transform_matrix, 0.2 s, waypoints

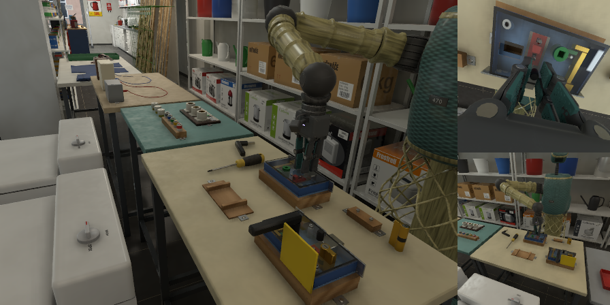R 694 -2 82, 1 0 -100, 2 -100 0, 17. Camera 1216 625 452, -38 -83 -40, -91 41 2
matrix: 1.000 0.021 0.008 0.694 0.021 -1.000 0.003 -0.002 0.008 -0.003 -1.000 0.082; gripper: 0.017

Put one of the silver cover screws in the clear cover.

matrix: 1.000 0.030 0.008 0.693 0.030 -1.000 0.004 0.004 0.008 -0.003 -1.000 0.100
